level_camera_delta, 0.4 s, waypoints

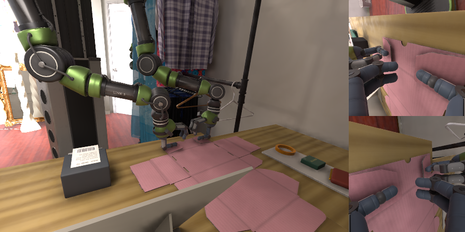R 40 344 675, 59 68 44, 63 -72 28, 30, tips 0 -24 129, 12 23 130, -12 23 130. L 112 344 721, -60 68 -42, 61 73 31, 30, tips 0 25 129, 12 -23 130, -12 -23 131. Base. Camera 1174, 1 32 95, 100 -4 0

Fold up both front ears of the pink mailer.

R476470486489498518502t500498501i500501501m500501501 L524472514511498481502t500502501i500500500m500500500 B499500500
